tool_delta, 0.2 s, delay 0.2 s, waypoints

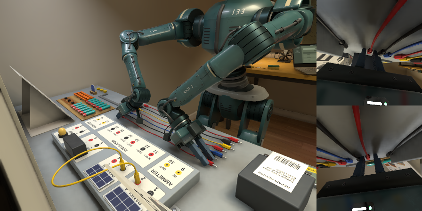R -211 382 818, -60 63 50, -65 0 -76, 25. L 125 382 454, 52 64 -57, 74 0 68, 20. Base. Camera 397, -3 39 92, 100 7 0

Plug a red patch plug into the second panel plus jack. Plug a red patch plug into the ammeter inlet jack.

R500500501500500500475 L500500500500500500480 B499500500
